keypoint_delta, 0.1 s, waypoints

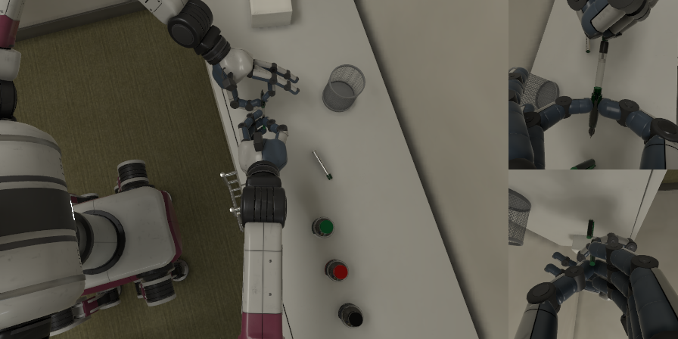R 21 781 249, 2 58 81, -98 18 -11, 0, tips 0 -7 144, 23 4 145, 0 5 146, -23 4 145. L 27 830 315, 64 60 -47, -76 54 -35, 4, tips 0 14 128, 23 -78 145, 0 -8 130, -23 -79 145. Camera 918, 0 98 19, 100 0 0

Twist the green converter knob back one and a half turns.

R500500499500507495500493505t500502499i500500500m500499500r500500500 L500499499502500503496505500t500496498i500500500m500505497r500500500
